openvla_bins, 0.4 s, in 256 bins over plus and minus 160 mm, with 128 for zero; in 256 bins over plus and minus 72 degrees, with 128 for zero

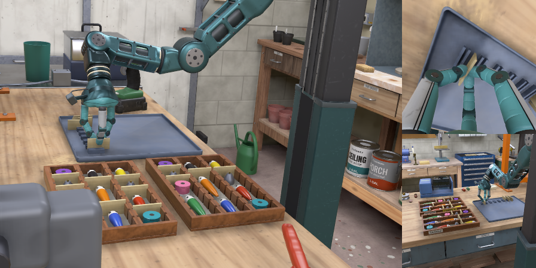R -272 10 1387, -8 95 30, -36 -31 88, 0, tips 0 -11 153, 6 3 151, -6 3 151. Base. Camera 490, 8 -95 -30

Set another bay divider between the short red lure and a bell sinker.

142 104 114 128 128 128 36 128 128 128 129 128 128 128 128 128 128 128 128
